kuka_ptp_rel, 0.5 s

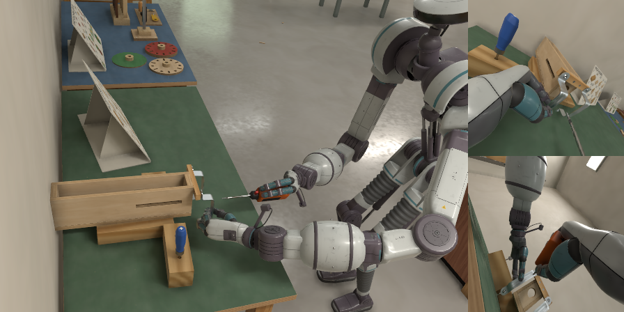R joints 26 1 -36 100 13 9 -54, 680 189 930, 98 18 -11, -3 65 76, 35, tips 29 32 154, 29 90 155, 5 86 154. L joints 64 47 -54 74 130 -26 4, 863 224 891, 10 -93 -35, -99 -12 5, 2, tips 21 -41 153, 29 -62 154, 6 -64 153. Torso joints 488. Base. Camera 1146 1197 1888, -26 -76 -60, -97 23 13

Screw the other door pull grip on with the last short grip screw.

R: PTP_REL {A1 7.29, A2 0.98, A3 -1.28, A4 2.86, A5 -3.77, A6 -16.78, A7 -3.21}
R: GRIP(20.1)
R: SET_thumb({thumb_x -0.7, thumb_y -1.1, thumb_z -0.6})
L: GRIP(0.0)
